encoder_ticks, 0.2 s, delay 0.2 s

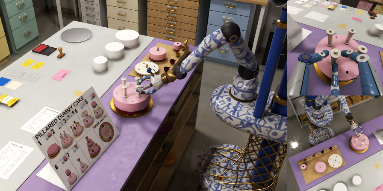R joints -65 30 -28 119 31 -21 107, 563 320 140, 81 25 -54, 8 -94 -32, 38, tips 0 -27 146, 22 14 147, -25 14 147. Torso joints 497. Base. Camera -163 1659 1245, 37 -71 -60, -88 -47 0
1313,2385,1724,3403,2400,1808,3263,38,0,-27,146,22,14,147,-25,14,147,497,0,0,2048

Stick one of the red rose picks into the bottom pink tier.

1285,2354,1707,3435,2420,1805,3241,51,0,-36,146,30,17,147,-31,18,147,497,0,0,2048
